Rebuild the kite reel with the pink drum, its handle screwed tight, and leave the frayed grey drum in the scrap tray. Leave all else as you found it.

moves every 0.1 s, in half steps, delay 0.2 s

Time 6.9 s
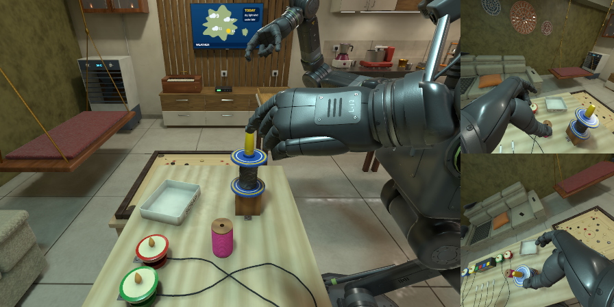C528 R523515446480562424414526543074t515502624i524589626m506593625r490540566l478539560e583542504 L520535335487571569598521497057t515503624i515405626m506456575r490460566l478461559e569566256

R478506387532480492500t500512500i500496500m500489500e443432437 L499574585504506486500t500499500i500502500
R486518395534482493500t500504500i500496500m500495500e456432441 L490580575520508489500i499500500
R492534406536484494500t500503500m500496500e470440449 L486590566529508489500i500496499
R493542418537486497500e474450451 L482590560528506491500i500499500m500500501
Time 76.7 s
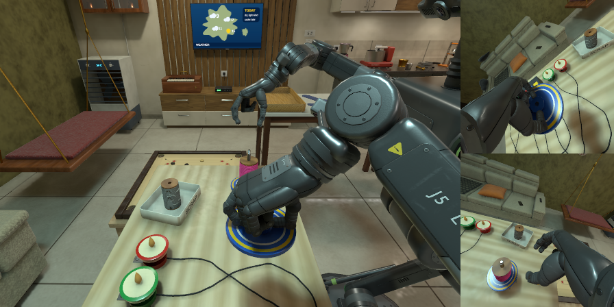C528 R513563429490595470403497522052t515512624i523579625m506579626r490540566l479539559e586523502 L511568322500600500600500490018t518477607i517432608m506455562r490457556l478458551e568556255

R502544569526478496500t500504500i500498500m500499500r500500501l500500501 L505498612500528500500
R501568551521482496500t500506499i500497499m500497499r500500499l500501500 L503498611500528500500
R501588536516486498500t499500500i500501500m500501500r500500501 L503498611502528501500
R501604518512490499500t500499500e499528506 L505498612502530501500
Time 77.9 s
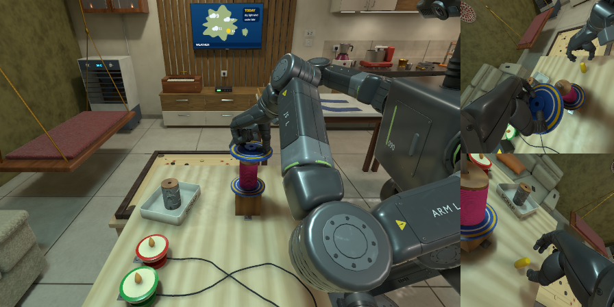C528 R513607449500600500400500495045t515516624i523577625m506577625r490540567l478539560e590540508 L512569392500600500576500435018t518476607i517432608m506455562r490457556l478458551e531558306

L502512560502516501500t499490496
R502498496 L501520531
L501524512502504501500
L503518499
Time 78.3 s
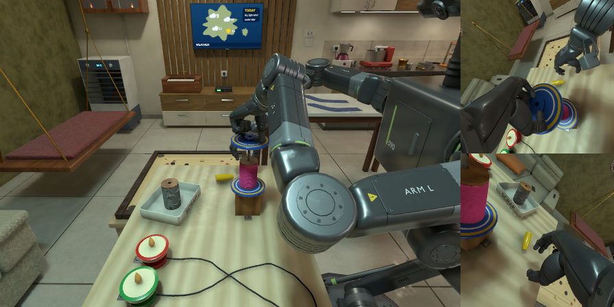C528 R513607449500600500400500495045t515516624i523577625m506577625r490540567l478539560e590540508 L513570405500600500568500426018t517476607i517431608m506455562r490457556l478458551e530558316

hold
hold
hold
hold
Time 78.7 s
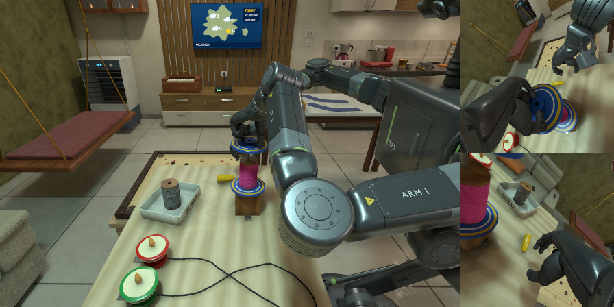C528 R513607448500600500400500495045t515516624i523577625m506577625r490540567l478539560e589540508 L513574406500600500567500426018t517476607i517431608m506455562r490457556l478458551e530560316

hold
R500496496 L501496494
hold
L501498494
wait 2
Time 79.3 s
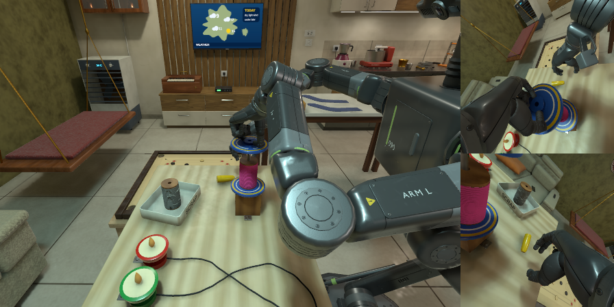C528 R513607448500600500400500495045t515516624i523577625m506577625r490540567l478539560e589540507 L513573405500600501567500426018t517476607i517431608m506455562r490457556l478458551e530560316

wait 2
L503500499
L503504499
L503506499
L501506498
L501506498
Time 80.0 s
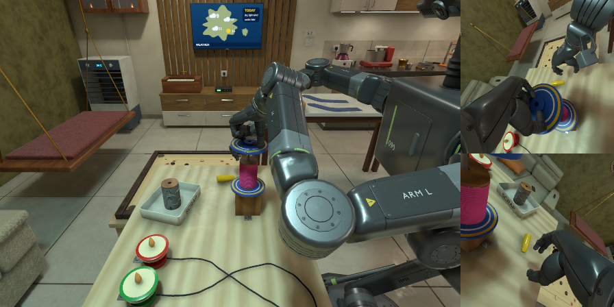C528 R513607448500600500400500495045t515516624i523577625m506577625r490540567l478539560e589540507 L513574405500600500567500426018t517476607i517431608m506455562r490457556l478458551e530561316

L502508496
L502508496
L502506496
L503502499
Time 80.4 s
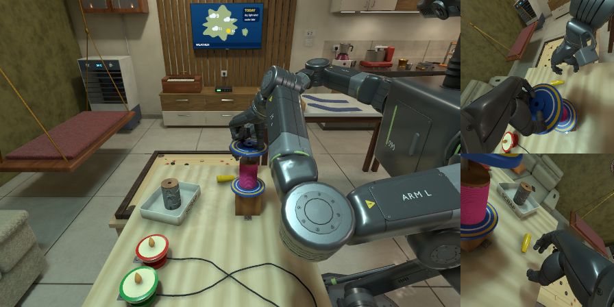C528 R513607448500600500400500495045t515516624i523577625m506577625r490540567l478539560e589540507 L512576405500600500567500426018t517476607i517431608m506455562r490457556l478458551e530562315

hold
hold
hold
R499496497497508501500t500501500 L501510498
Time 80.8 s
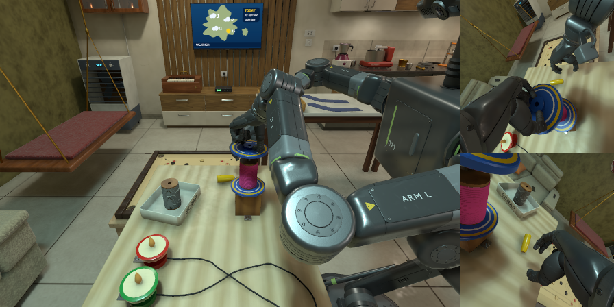C528 R513607448500600500400500495045t515516624i523577625m506577625r490540567l478539560e589540507 L513577405500600500567500426018t517476607i517431608m506455562r490457556l478458551e530562315

R497496497492516503500t500506500i500497500m500498500r500500499l501501499 L502524496
R495496498489526506500t500502500i500498500l501500500 L502532496
R492496499486534507500t500504500i500498500l500500499 L502528496t500492497i502510496
R492496499483538508500t501509498i500495499m500495499r500500498l500500498 L503516499t500497499i501503499
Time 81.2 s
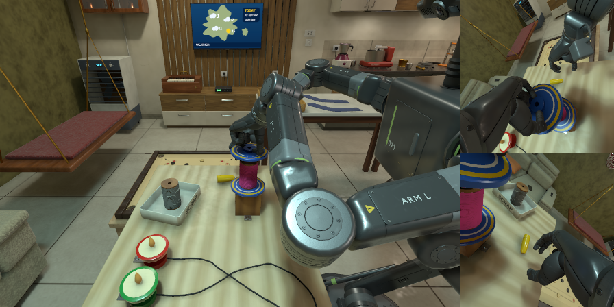C528 R512607448499600496400499501041t515519624i523576625m506576625r490540566l479539560e589541507 L512580405500600500567500426018t517476607i517431608m506455562r490457556l478458551e531564315

R493496497483536508500t500499500i500499500m500499500r500501500l500501500 Lt500501500i500499500
R493498497484536506500r500500501l500500501 Lt500502500
R493498497484536506500t499495501 L501494498t500501500
R493500497484536506500e489506495 L502472496t500501500
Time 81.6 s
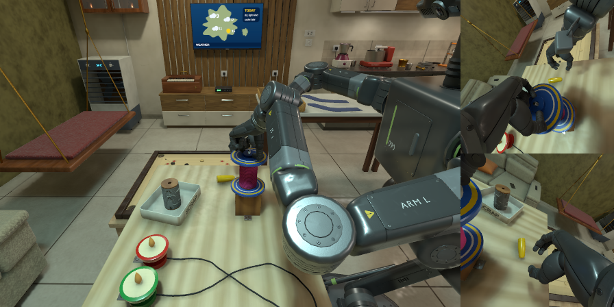C528 R510606448492599486404495526035t515523624i523573625m506573625r490540565l479539559e589543507 L512583405500600500567500426019t517477607i517430608m506455562r490457556l478458551e531566314

R493500497483536508500 L501448494t499503500i499497500
R493500497483536508500 L498438484508496497500t499508502i499491500m500501504r500501502l500501502
R493502497483538508500 L496446470515490491500t498512509i498486508m500501506r500502506l500501503
R493502497486536507500 L493460453524486487500t499513514i499484516m500500506r500501504l500501503
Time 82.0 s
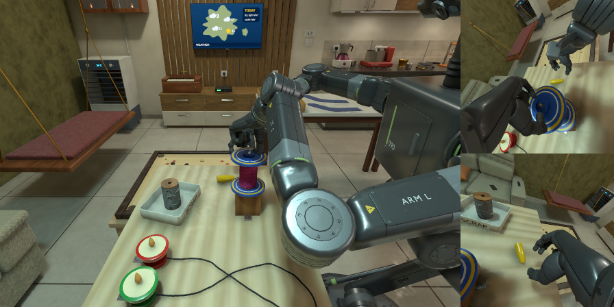C528 R508607447482596477415496553039t515519624i523574625m506574625r490540566l478539560e586546506 L512576404500600502568501426025t516481607i516427608m506455563r490457556l478459552e531562314

R491504496484536506500t500502500 L492472444529484485500t500511514i499488515m500500506r500503504l501503504
R491506496484536506500t500501500i500499500 L491482443532484484500t503508509i500494508m500500505r500502504l501502503
R489510495483538508500 L492486446530484483500t501502503m500501505l501501503
R489512495483538508500 L492492450530484483500t500501501
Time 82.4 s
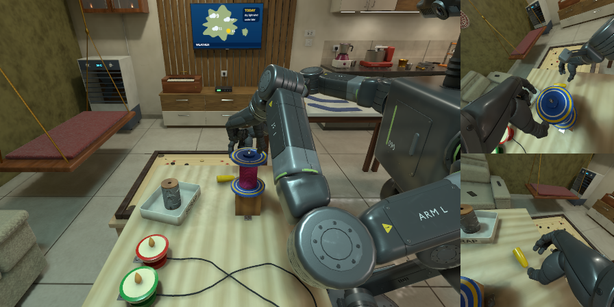C528 R506608447472592473428499570038t515520624i523574625m506574625r490540566l478539560e584548505 L511570397508598518574506433048t515496622i515409625m506456570r490460562l479461556e532565306

R487514494483536508500 L494500455530484483500r500500502l500500502
R487516494484536506500 L496508461532482484500t499501500e539540443
R487518494484536506500 L496516465532482484500r500499501
R487520494484536506500 L498524471532484484500r500499501l500499501
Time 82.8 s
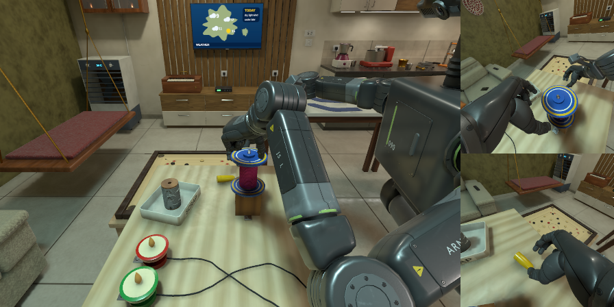C528 R503610446461587471448505585038t515521624i523573625m506574625r490540566l478539560e579552502 L510569388516591539582510444049t516497625i515409626m506457574r490461565l479462559e538572294

R489520495486534507500e477518479 L499530478530484483500
R491518496489528506500 L501538483530484483500
R493512497491522505500 L502544486530484483500
R498506499495512502500 L501546487532484484500
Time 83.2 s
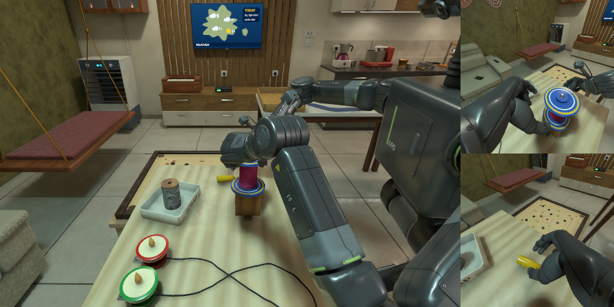C528 R500614445450583473470513594038t515521624i523573625m506574625r490540566l478539560e575557497 L509574384520578559589510456049t515497624i515409626m506457574r490460566l479461560e547581285

L502546490532482484500
L502548490530482483500
L502548490530484483500
L502548490529484485500
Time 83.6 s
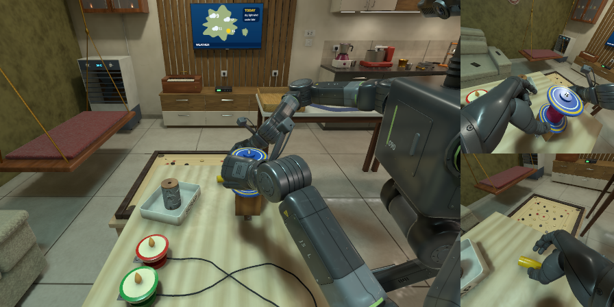C528 R499616445447581474477516596038t515521624i523573625m506574625r490540566l478539560e573558496 L509583382520562576595508469049t515497624i515409626m506457574r490460566l479461560e558591279

L502548490529484485500
L503538493525486489500
L502526495518490490500
L502512496
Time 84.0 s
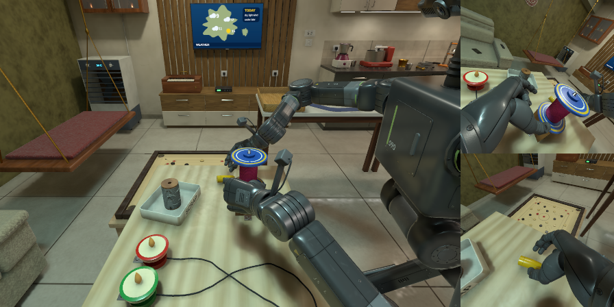C528 R499616445448581474477516596038t515521624i523573625m506574625r490540566l478539560e573558496 L509592381517543589598502480049t515497624i515409626m506457574r490460566l479461560e570600277

hold
hold
L502498501500500500500
hold
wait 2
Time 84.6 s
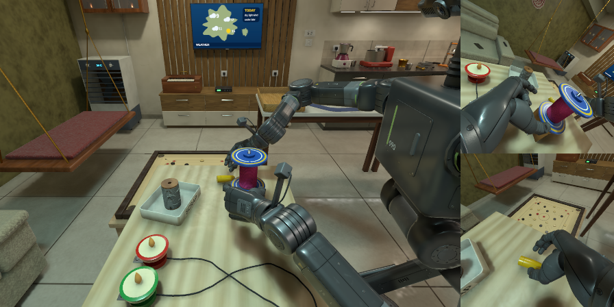C528 R499616445448581474477515596038t515521624i523573625m506574625r490540566l478539560e573558496 L509594380516537591599500483049t515497624i515409626m506457574r490460566l479461560e575603277

L503498503
hold
L503498503
hold
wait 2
